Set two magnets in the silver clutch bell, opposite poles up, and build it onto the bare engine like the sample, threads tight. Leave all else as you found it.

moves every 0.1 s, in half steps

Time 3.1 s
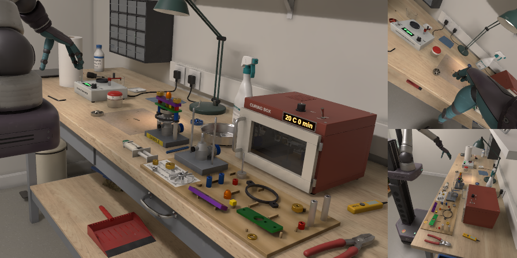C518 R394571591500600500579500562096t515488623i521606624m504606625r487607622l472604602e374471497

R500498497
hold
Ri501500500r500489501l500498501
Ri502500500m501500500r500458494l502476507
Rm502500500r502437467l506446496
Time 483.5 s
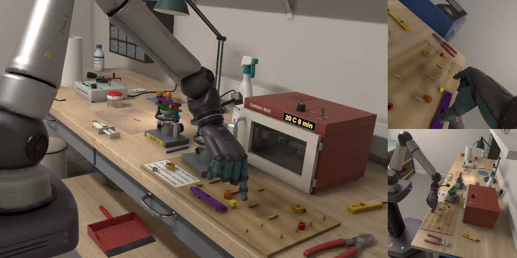C518 R527605455500600500560500420069t515488623i516601625m507543575r490540566l479539559e445495453

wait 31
Rt500513501i499493500
Rt500517501i499489500
Rt500515501i500489500
Rt500513500i500489500
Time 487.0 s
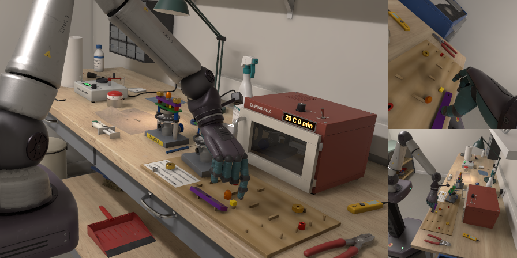C518 R527605455500600500560500420047t515505624i515590625m507543575r490540566l479539559e445495453

Rt500514500i500488500
Rt500513500i500489500
Rt500511500i500488500
Rt500509500i500488500
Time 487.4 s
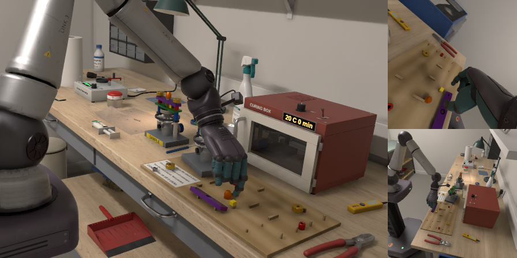C518 R527605455500600500560500420026t515519624i515576626m507543575r490540566l479539559e445495453

Rt500508500i500489500
Rt500502500i500494500
Rt500503500i500497500
Ri500496499
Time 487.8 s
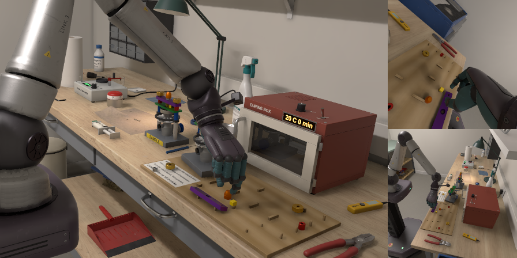C518 R527605455500600500560500420014t515526625i515566626m507543575r490540566l479539559e445495453

Rt500501500i500499500
Rt500502500
R504502498i500501500
R514514500
R523526499
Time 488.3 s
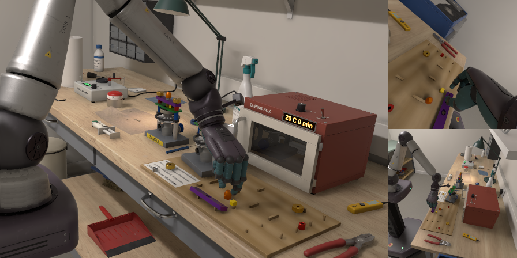C518 R528606455500600500560500420011t515528625i515565625m507543575r490540566l479539559e446495454

R524534501
R520536499
R513534498
R506530497
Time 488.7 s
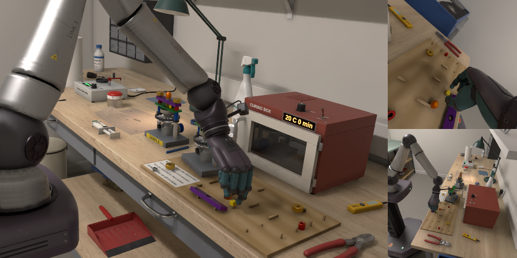C518 R531612455500600500560500420011t515528625i515565625m507543575r490540566l479539559e450499458

hold
R500510497t500505500i500496500
hold
Rt500505500i500495500
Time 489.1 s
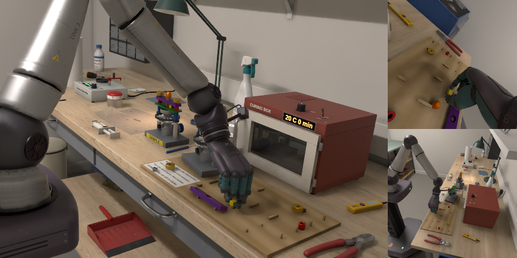C518 R531614455500600500560500420005t515532625i515562625m507543575r490540566l479539559e451500460

Rt500505500i501495500
Rt500505500i501495500
Rt500505500i501495500
Rt500504498i500496498m500500499
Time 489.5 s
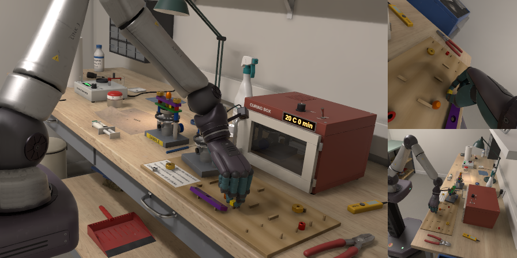C518 R531614455500600500560500420001t515535625i516559626m507543574r490540566l479539559e451500460

Rt501509497i501491497m500500497r500500497l500500498
Rt501513495i502488495
Rm500500497r500500497l501500497
R500494497t501513496i502487496m500500497r500500497
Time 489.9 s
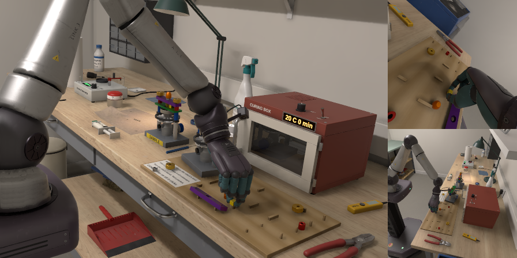C518 R531614455500600500560500420000t515536624i516558625m507543571r490540563l479539557e451500460

R500478497m500500497l501501497
R500458497m500500497r500500497
R499430499
R499402499m500500497r500501497l500500498
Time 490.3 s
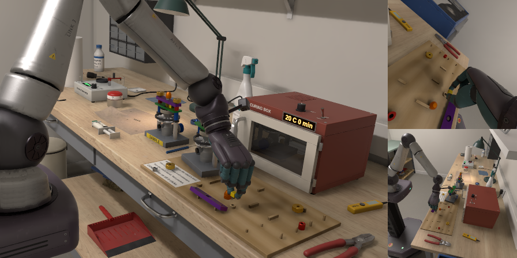C518 R531607455500600500560500420000t515536624i516558626m507544568r490540560l479540554e449498457

R499368499
R499346501m500500497r500501497l500501498
R495336517500498500500
R490344537500484500500m500501498r500501498l500501499
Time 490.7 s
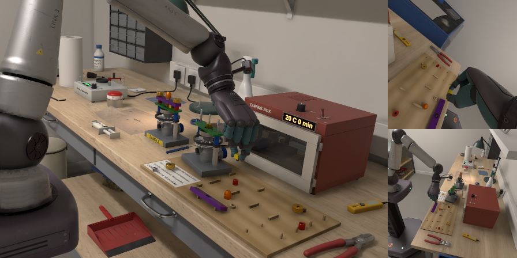C518 R531583457500600500560500420000t515536624i516558626m507544564r490541557l479541552e442491445

R482380571500446500500
R476420604500408500500
R470458634500382500500m500501499r500502499l500501499
R465480654500372500500
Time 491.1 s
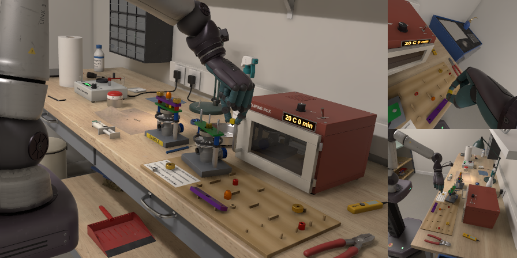C518 R527571474500600500590500457001t515536624i516558626m507545563r490543556l478542551e436486434

R463492662500368500500
R464500655501372499500
R471504627501384499500
R479510598503406497500
